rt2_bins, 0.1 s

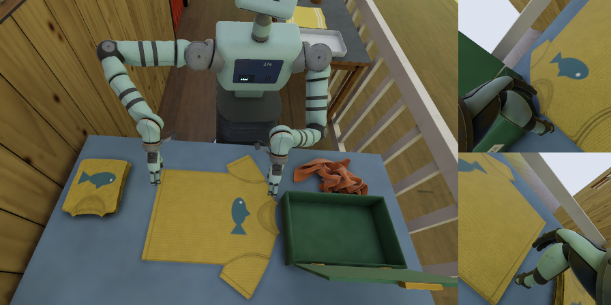R 451 -392 885, 0 0 -100, 100 -6 0, 60, tips 13 4 104, 18 75 105, 4 77 105. L 509 37 888, 0 1 -100, -100 6 0, 61, tips 13 -3 105, 17 -76 106, 4 -78 105. Base. Camera 863 -180 1697, -53 7 -85, 5 100 5

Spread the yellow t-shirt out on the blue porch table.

0 130 128 120 128 128 127 90 128 130 128 128 128 128 128 127 128 127 128 119 128 128 128 81 128 126 129 128 126 128 128 129 128 128 128 128
